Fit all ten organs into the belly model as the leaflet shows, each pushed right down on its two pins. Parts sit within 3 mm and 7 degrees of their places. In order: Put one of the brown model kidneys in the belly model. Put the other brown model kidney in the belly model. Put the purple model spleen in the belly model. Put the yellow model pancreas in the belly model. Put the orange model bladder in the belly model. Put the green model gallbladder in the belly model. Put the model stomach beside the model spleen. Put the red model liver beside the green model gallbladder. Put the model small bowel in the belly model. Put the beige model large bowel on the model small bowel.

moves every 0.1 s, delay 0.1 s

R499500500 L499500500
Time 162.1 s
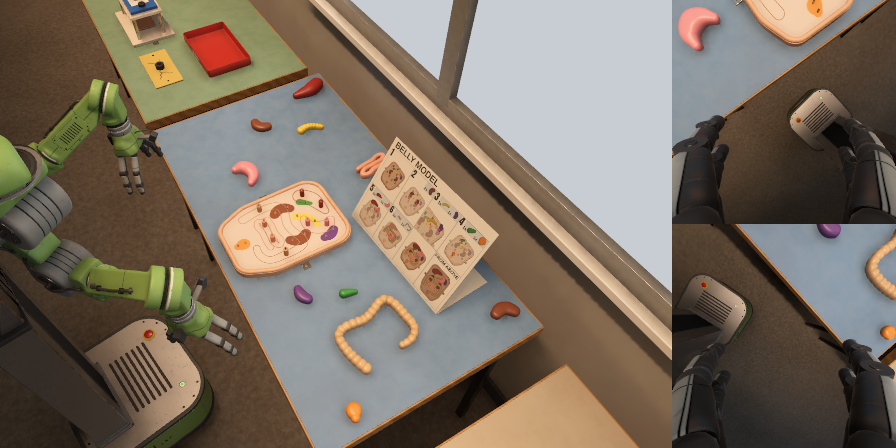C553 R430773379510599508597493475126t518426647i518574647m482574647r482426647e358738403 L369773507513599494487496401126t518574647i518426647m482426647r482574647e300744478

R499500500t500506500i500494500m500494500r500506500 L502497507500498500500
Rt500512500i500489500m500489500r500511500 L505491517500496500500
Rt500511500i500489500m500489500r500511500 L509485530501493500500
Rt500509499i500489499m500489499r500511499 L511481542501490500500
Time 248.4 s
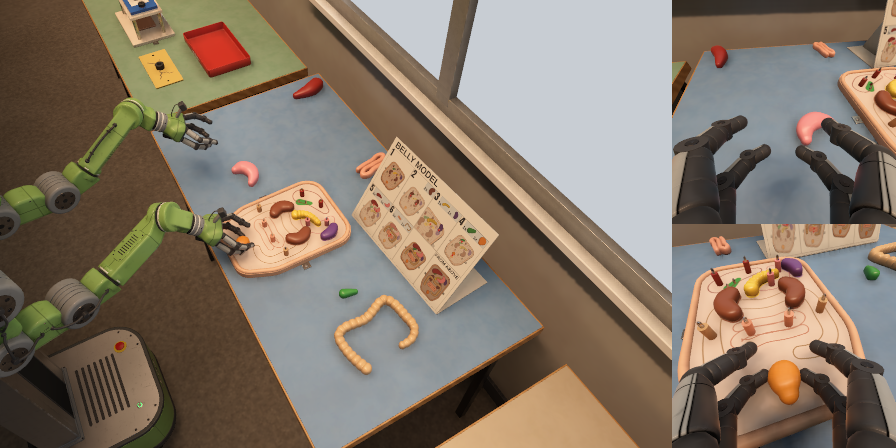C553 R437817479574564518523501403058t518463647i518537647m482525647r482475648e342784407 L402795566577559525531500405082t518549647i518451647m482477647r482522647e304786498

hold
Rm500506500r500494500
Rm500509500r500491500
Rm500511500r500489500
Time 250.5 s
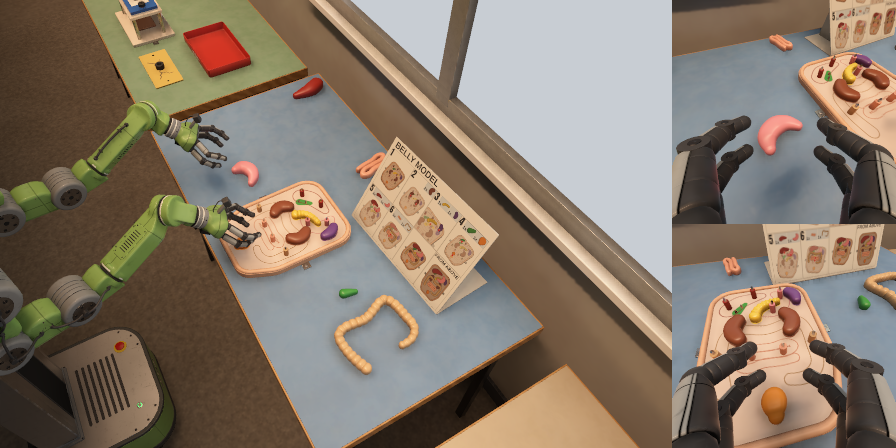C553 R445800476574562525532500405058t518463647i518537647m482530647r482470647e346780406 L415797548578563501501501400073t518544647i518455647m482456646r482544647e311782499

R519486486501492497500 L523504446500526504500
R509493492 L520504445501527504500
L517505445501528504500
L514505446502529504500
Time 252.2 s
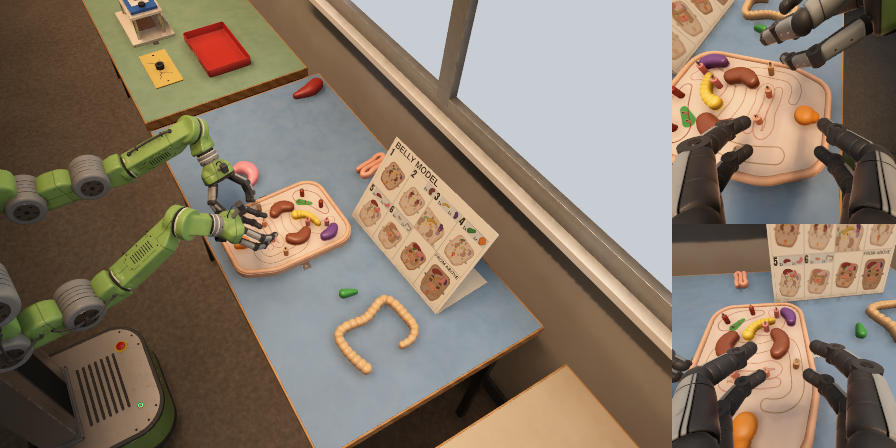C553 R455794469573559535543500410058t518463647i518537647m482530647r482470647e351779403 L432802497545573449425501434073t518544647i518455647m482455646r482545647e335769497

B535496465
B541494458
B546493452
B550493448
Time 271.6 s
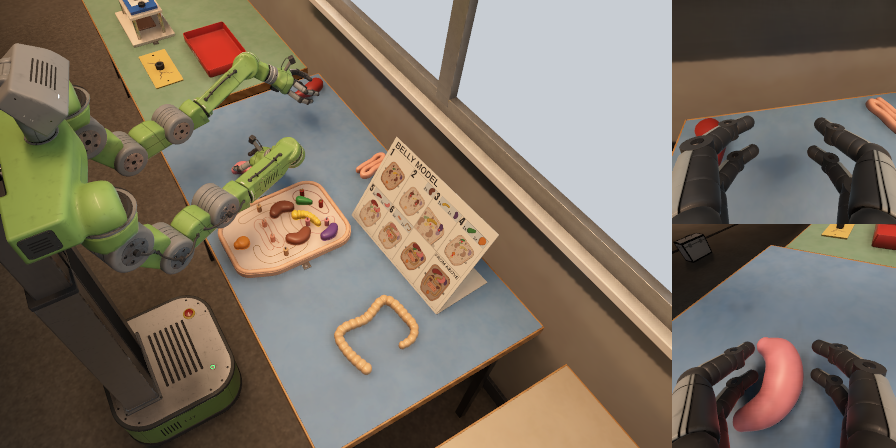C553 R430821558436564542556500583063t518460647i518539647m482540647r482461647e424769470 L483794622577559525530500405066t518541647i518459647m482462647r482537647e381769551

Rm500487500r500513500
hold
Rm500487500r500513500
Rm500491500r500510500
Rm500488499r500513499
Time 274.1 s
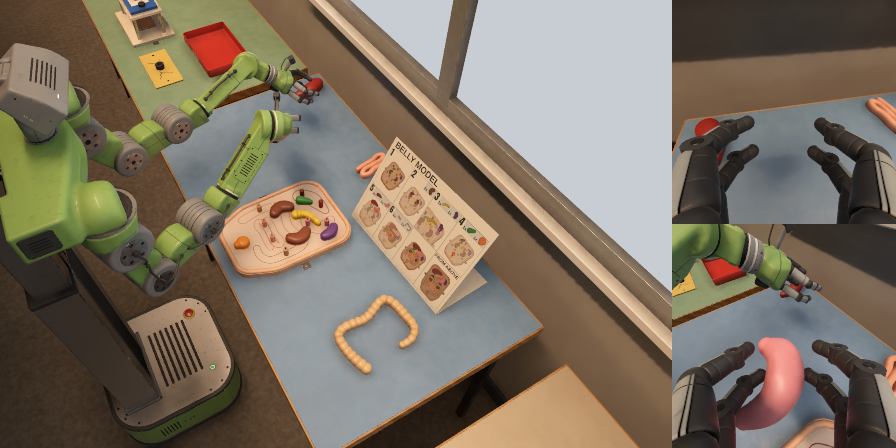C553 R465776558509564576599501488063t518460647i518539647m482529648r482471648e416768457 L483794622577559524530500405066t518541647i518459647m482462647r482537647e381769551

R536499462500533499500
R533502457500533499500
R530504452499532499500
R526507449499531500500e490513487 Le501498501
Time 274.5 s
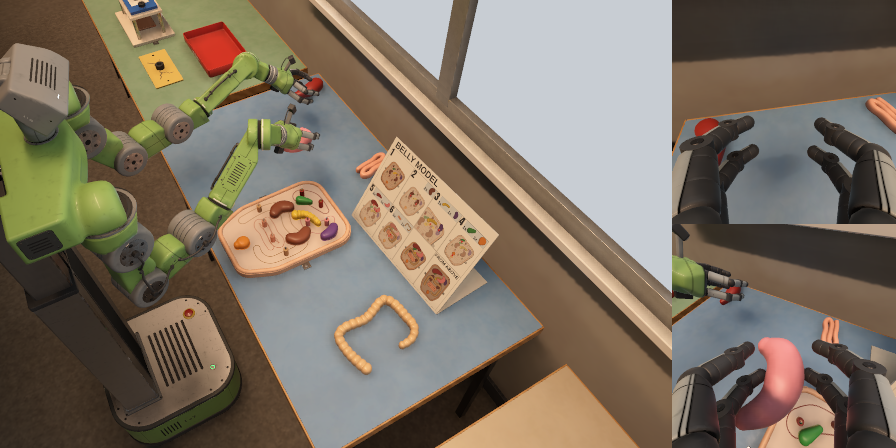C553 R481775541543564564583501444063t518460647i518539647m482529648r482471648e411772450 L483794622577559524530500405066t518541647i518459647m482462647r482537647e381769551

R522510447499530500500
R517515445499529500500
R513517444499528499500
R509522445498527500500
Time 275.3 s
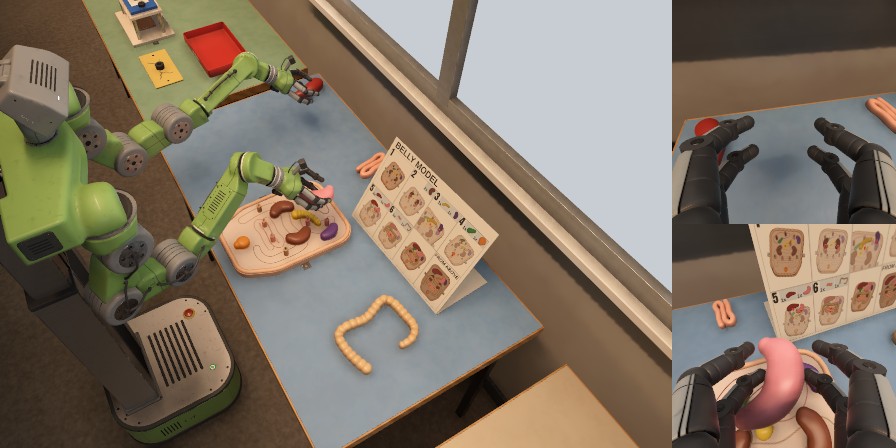C553 R493792497575564517521501402063t518460647i518539647m482529648r482471648e399783435 L482794622577559524530500405066t518541647i518459647m482462647r482537647e381768551

R499530491
R499517497
R499507498
hold
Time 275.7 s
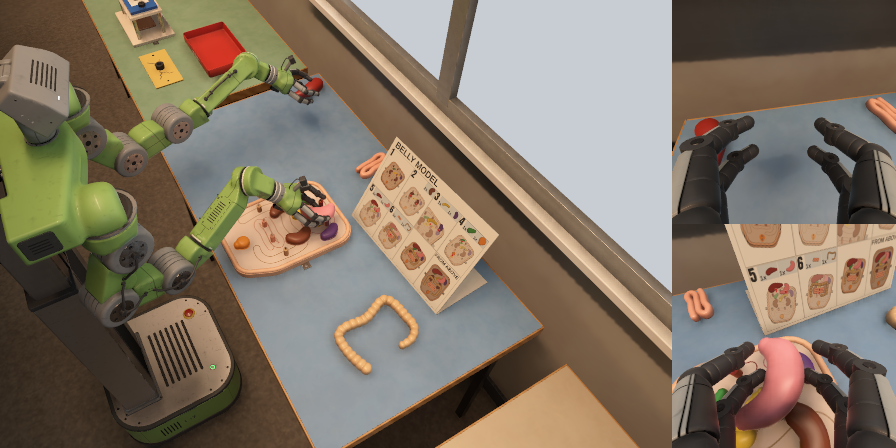C553 R493803494576564511515500401063t518460647i518539647m482529648r482471648e396788432 L483794622577559525530500405066t518541647i518459647m482462647r482537647e381768551

hold
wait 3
R499500499
hold
hold
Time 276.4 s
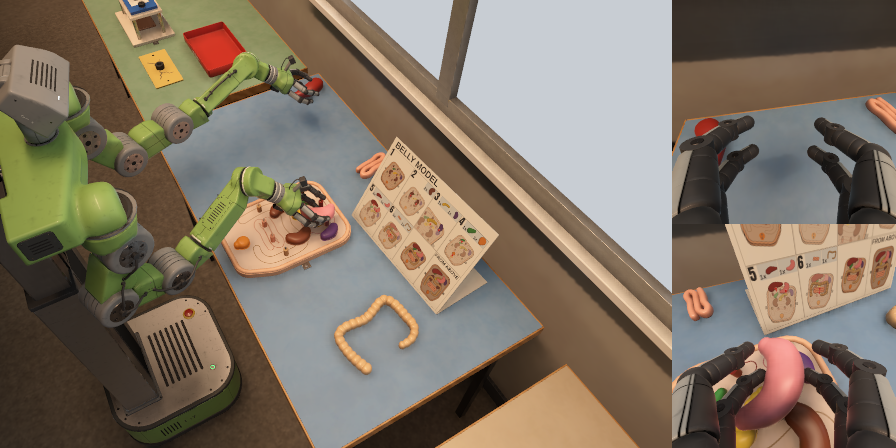C553 R493804494576564511515500401063t518460647i518539647m482529648r482471648e396788432 L483794622577559525530500405066t518541647i518459647m482462647r482537647e381768551

hold
R498502500501501499500e498497498
R497505501501501498500
R498507501501500498500
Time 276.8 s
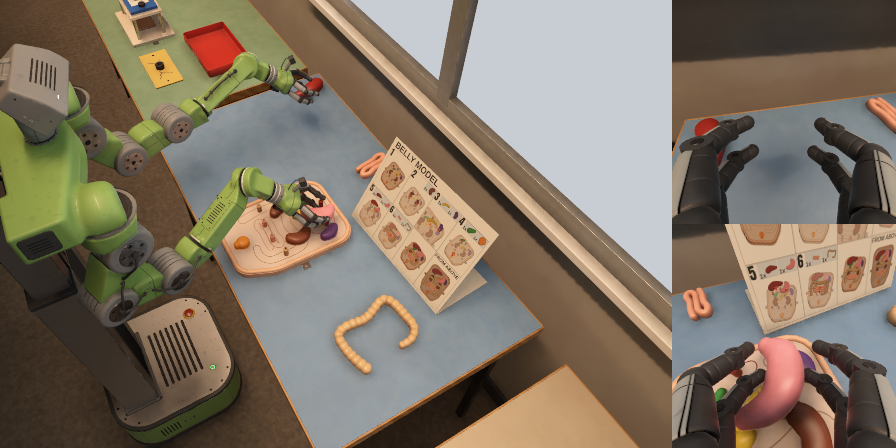C553 R492804494576564511514500401063t518460647i518539647m482529648r482471648e396787431 L483794622577559525530500405066t518541647i518459647m482462647r482537647e381768551

R499507499
R499506499
R499507498
R499505499
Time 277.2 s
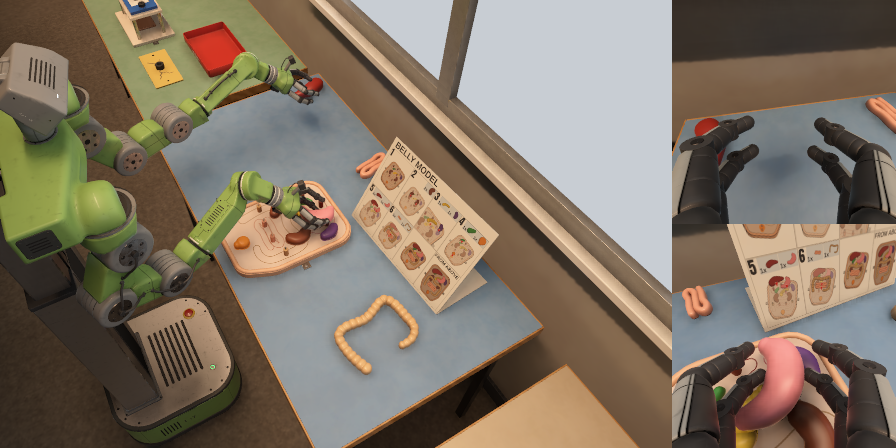C553 R492808494577563512514500401063t518460647i518539647m482529648r482471648e395788430 L483794622577559525530500405066t518541647i518459647m482462647r482537647e381768551

R499504499
hold
hold
hold
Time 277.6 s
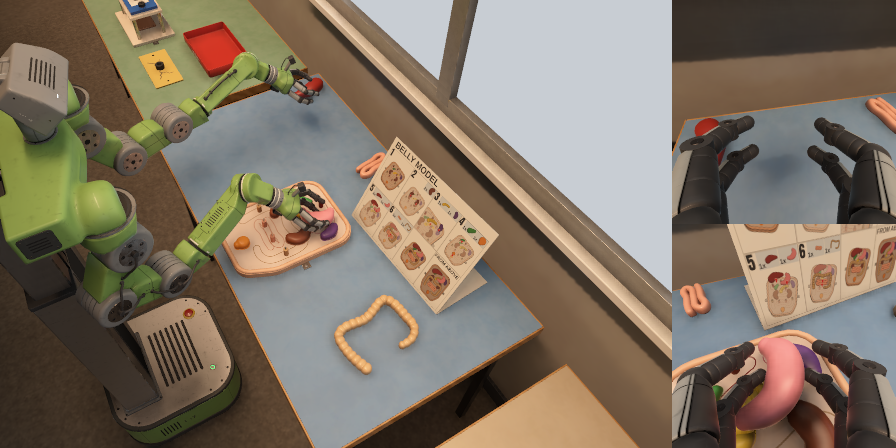C553 R492809494577563512515500401063t518460647i518539647m482529648r482471648e395789430 L483794622577559525530500405066t518541647i518459647m482462647r482537647e381768551

Rm500506500r500497500
Rm500509500r500496500
Rm500511500r500494500
R500500499m500506500r500497500
Rm500499499r500499499
Rm500496499r500501499
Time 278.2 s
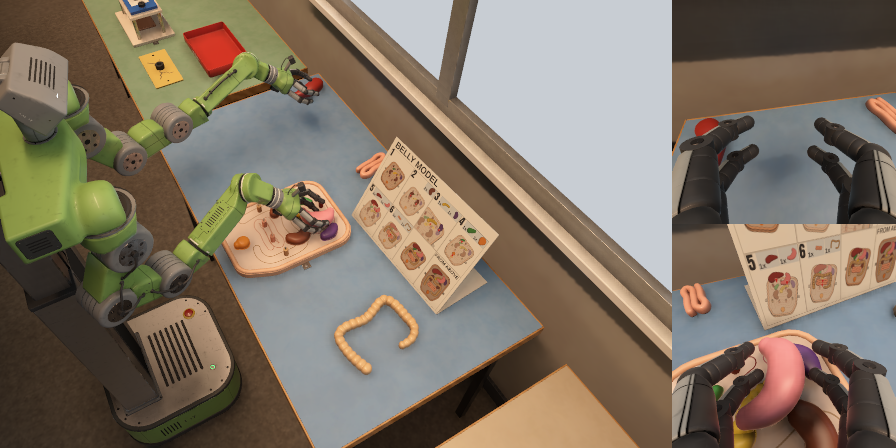C553 R492809494577563512514501401063t518460647i518539647m482539648r482467648e395789430 L482794622577559525530500405066t518541647i518459647m482462647r482537647e381768551

Rm500496499
Rm500498499r500500499
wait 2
R499486499t500497500i500503500m500509500r500490500
R499473499t500496500i500504500r500489500
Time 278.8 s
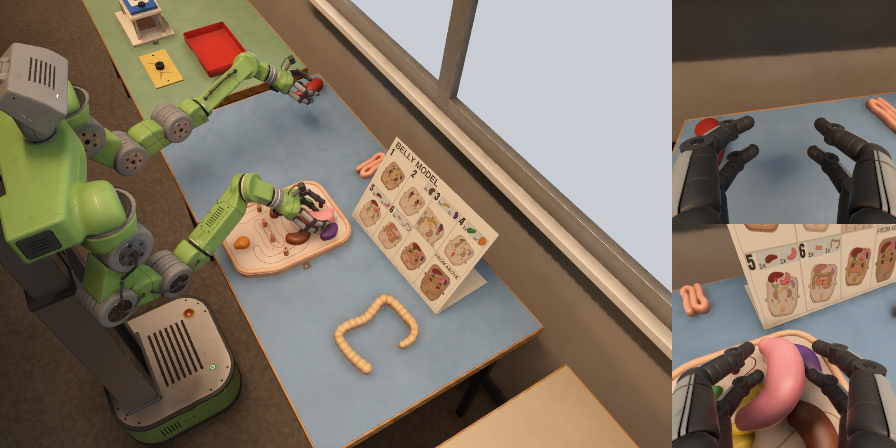C553 R492809494577563512514500401063t518460647i518539647m482534647r482467647e395789430 L483794622577559525530500405066t518541647i518459647m482462647r482537647e381768551

R499470499m500508500
R500475499
R500484499
hold
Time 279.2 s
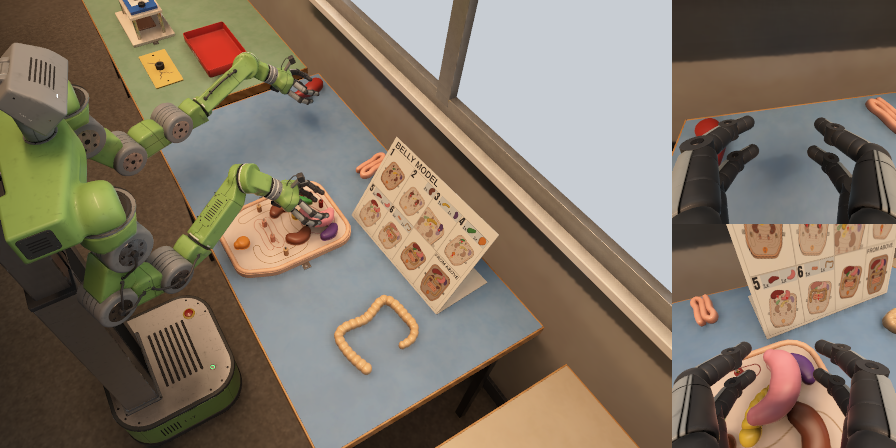C553 R492798494577563512515500401071t518456647i518543647m482543647r482457647e396786432 L482794622577559525530500405066t518541647i518459647m482462647r482537647e381768551

hold
hold
B501502502
B504509508
B507520517
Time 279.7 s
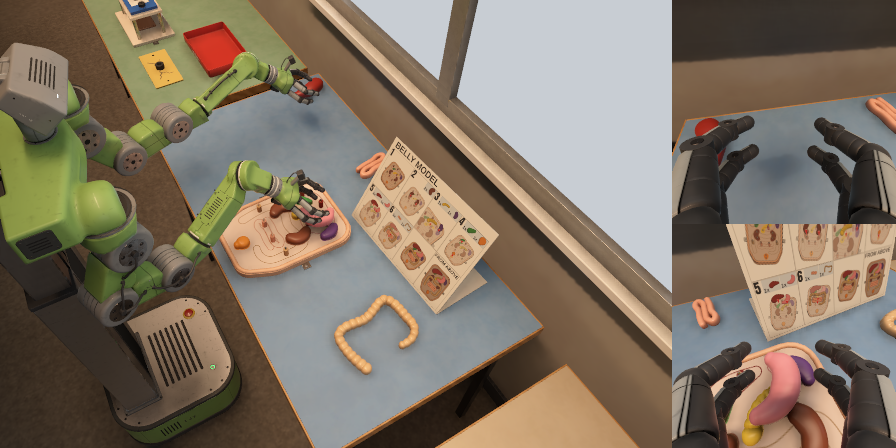C553 R492797495577563512515501401071t518456647i518543647m482543647r482457647e396785433 L482794622577559525531500405066t518541647i518459647m482462647r482537647e381768551

B510531526
B514541534
B517549541
B518555546
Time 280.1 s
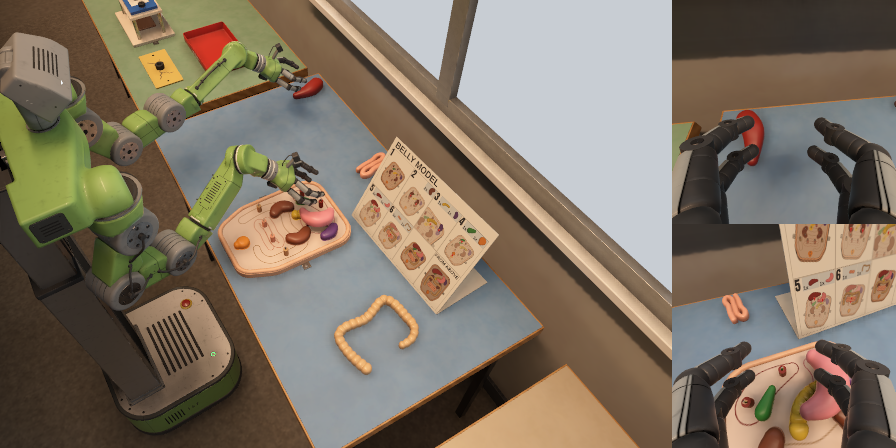C553 R487797517576563518522501402071t518456647i518543647m482543647r482457647e395785449 L468794644575559530537500407066t518541647i518459647m482462647r482537647e371768566

B519559550
B520562552
B520562553
B520562553
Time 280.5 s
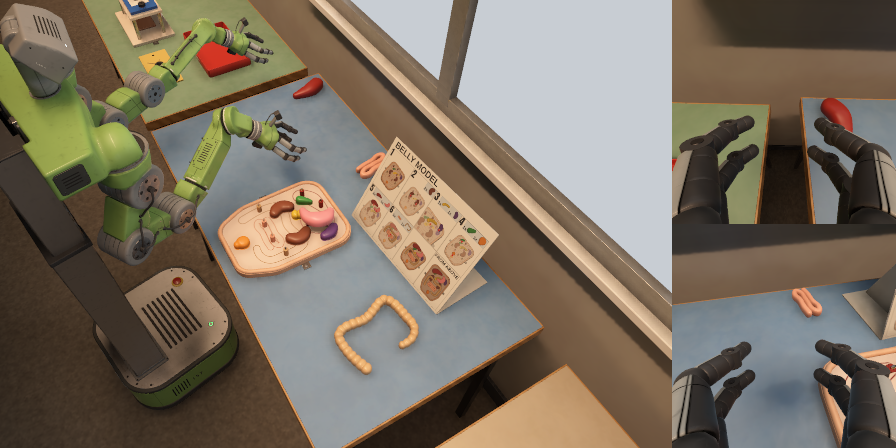C553 R470797564573563528536501407071t518456647i518543647m482543647r482457647e389785482 L432794686570559541550500414066t518541647i518459647m482462647r482537647e349768595

B519559550
B518554545
B515546540
B513538533
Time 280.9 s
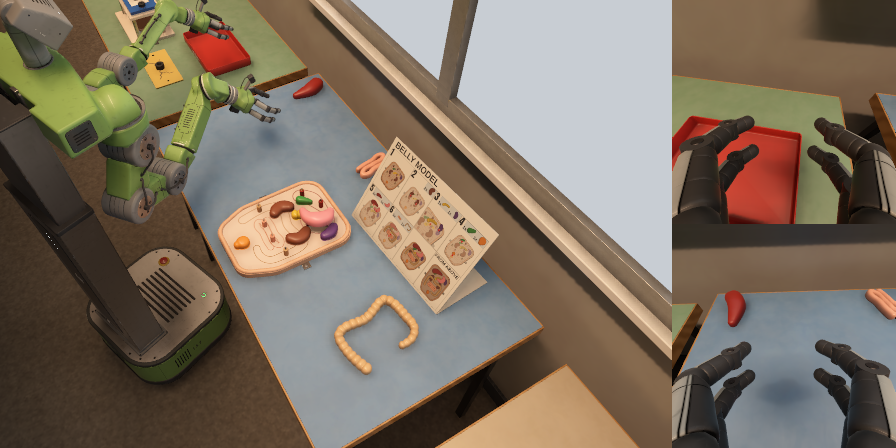C553 R445797608568563538549500413071t518456647i518543647m482543647r482457647e378785515 L390795723563559550563500422066t518541647i518459647m482462647r482537647e321768620

B510529525
B507519516
B503508507
hold
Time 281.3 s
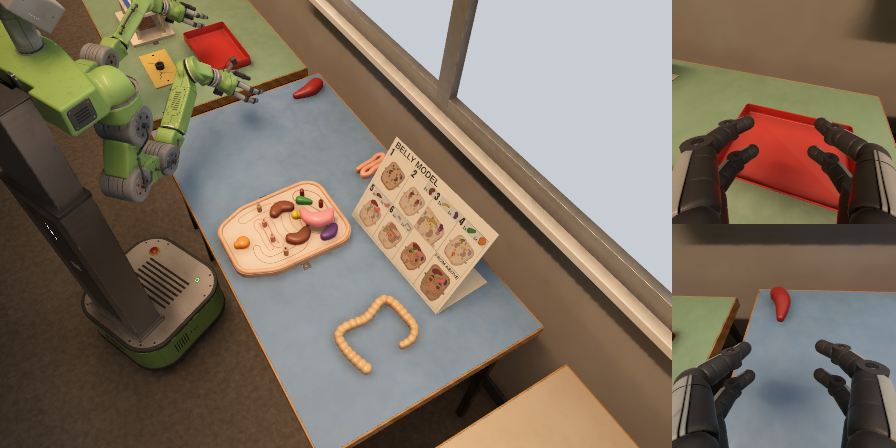C553 R430797629565563544556500417071t518456647i518543647m482543647r482457647e371785531 L366794740559559555568500427066t518541647i518459647m482462647r482537647e306768631

hold
hold
hold
hold
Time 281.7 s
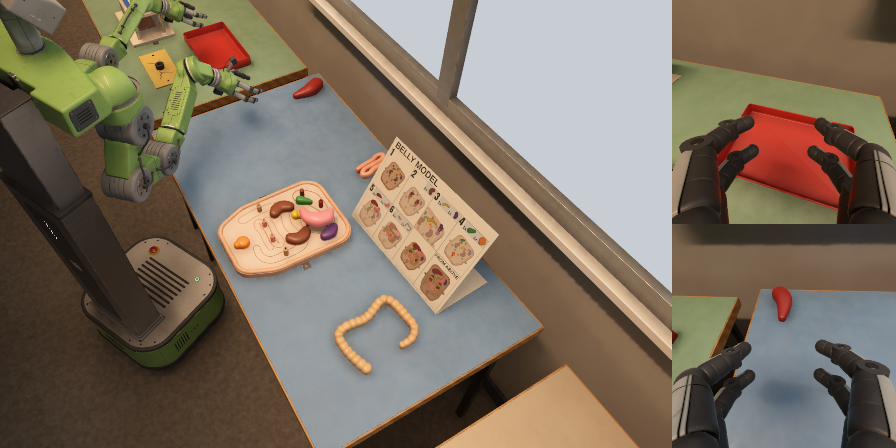C553 R430797628564563544556501417071t518456647i518543647m482543647r482457647e371785531 L366794739559559556569500427066t518541647i518459647m482462647r482537647e305768632

hold
hold
hold
hold
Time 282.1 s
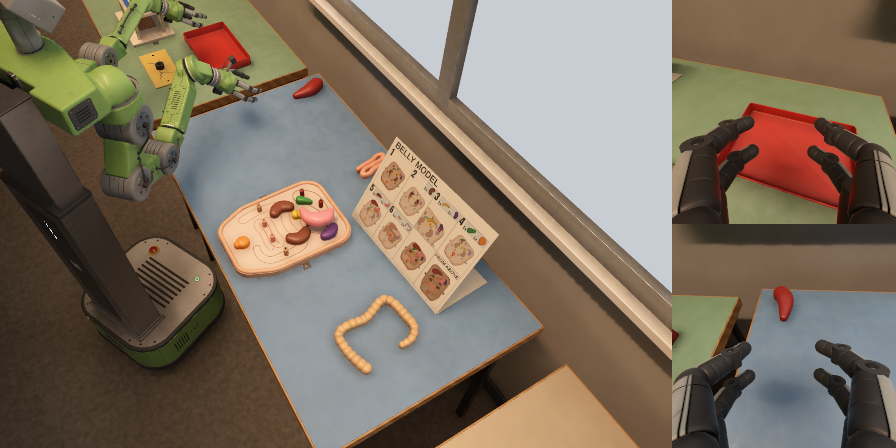C553 R430797629564563544556500417071t518456647i518543647m482543647r482457647e371785532 L366794740559559556569500427066t518541647i518459647m482462647r482537647e305768632

R509501508500499500500
R519504520500498500500
R530506529500496500500
R538507534500495501500
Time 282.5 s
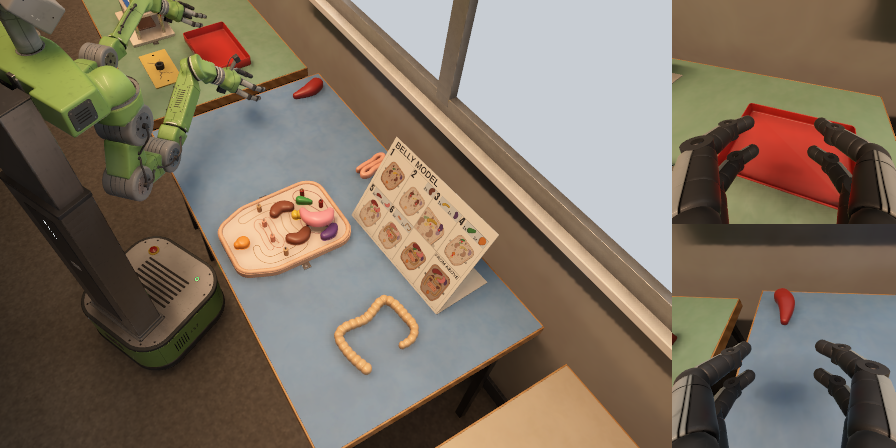C553 R434798633564563545557500418071t518456647i518543647m482543647r482457647e373785536 L366794740559559556569500427066t518541647i518459647m482462647r482537647e305768632

R544507535500495501500
R548507534500494500500
R551507530501494500500
R552507527501495500500
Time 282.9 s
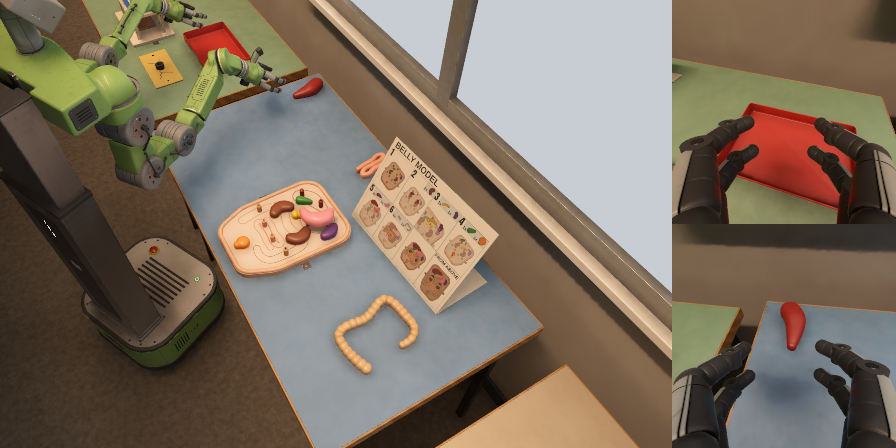C553 R452802648560564548563500422071t518456647i518543647m482543647r482457647e383781550 L366794740559559556569500427066t518541647i518459647m482462647r482537647e305768632

R552506523501495500500
R550505519501495500500
R542504513501496500500
R530502507501497500500
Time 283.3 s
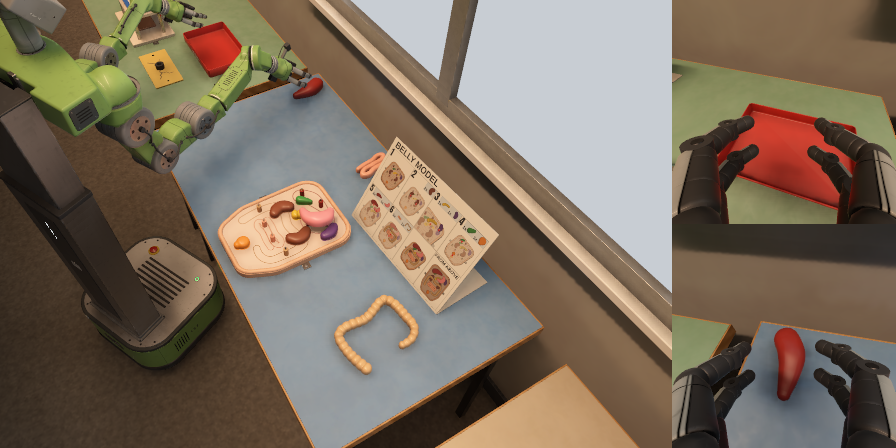C553 R474805659556565552568500427071t518456647i518543647m482543647r482457647e397773562 L366794740559559556569500427066t518541647i518459647m482462647r482537647e305768632

R515501503
hold
R500499499500499499500
hold
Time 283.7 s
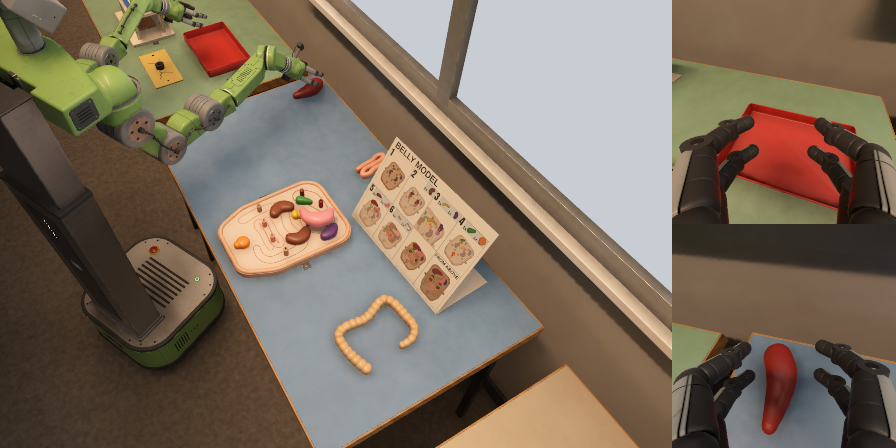C553 R482806662555565553570500428071t518456647i518543647m482543647r482457647e403770565 L366794740559559556569500427066t518541647i518459647m482462647r482537647e305768632

hold
hold
R502512505500499501500
R504525510500498501500
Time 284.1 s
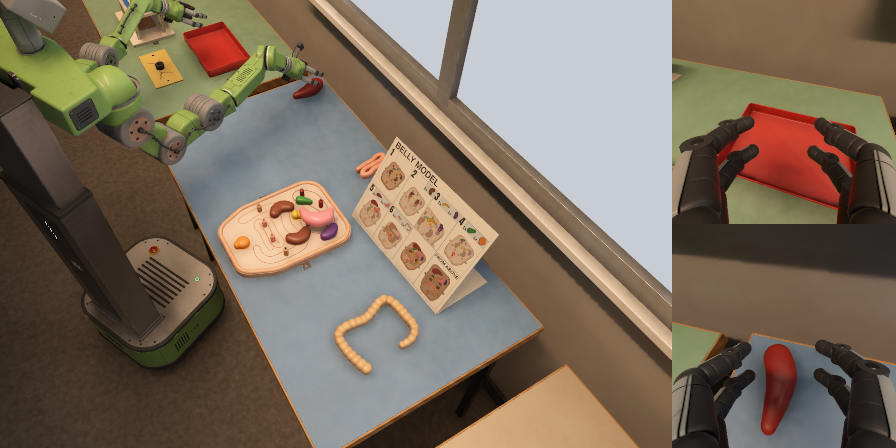C553 R483806662555564554570500429071t518456647i518543647m482543647r482457647e403770565 L366794740559559556569500427066t518541647i518459647m482462647r482537647e305768632

R503534507
R501535502
R499523499
R499507498
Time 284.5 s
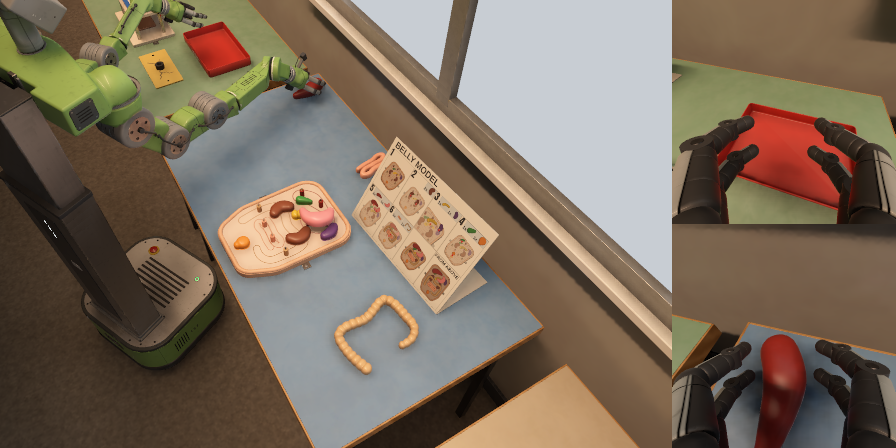C553 R484821665553565554571500430071t518456647i518543647m482543647r482457647e405771568 L366794740559559556569500427066t518541647i518459647m482462647r482537647e305768632

R499499498
hold
hold
hold
Rm500486500r500515500
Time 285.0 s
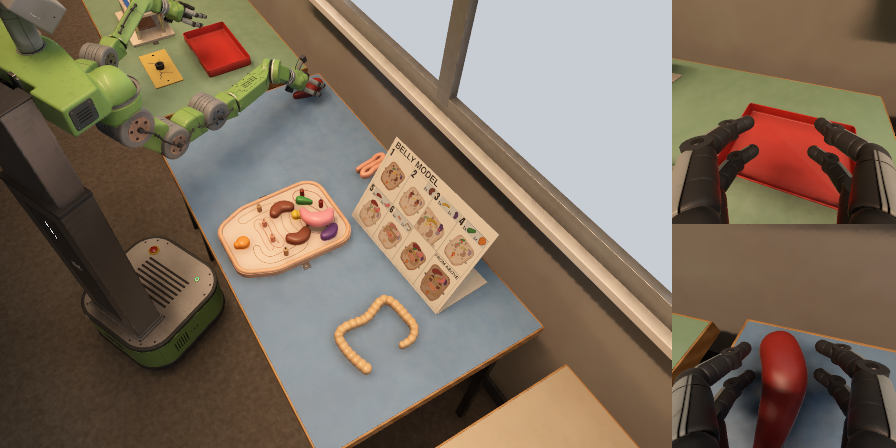C553 R484821665553565555571500430071t518456647i518543647m482543647r482457647e405772568 L366794740559559556569500427066t518541647i518459647m482462647r482537647e305768632

hold
Rm500486500r500514500
Rm500492499r500509499
Rm500486499r500515498
Rm500486498
